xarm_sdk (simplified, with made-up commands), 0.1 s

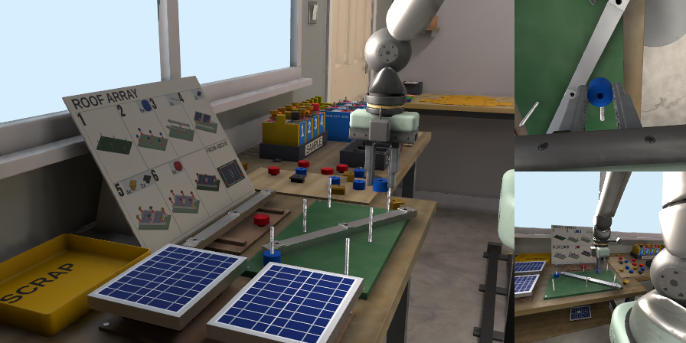R 105 -309 929, -1 0 -100, 0 100 0, 27. Base. Camera 1061 -124 1197, -88 -39 -26, -41 91 -1
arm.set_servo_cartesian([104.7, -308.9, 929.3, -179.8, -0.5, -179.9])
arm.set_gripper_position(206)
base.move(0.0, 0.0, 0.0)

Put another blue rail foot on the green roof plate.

arm.set_servo_cartesian([166.4, -305.4, 929.2, -179.8, -0.2, -180.0])
arm.set_gripper_position(3)
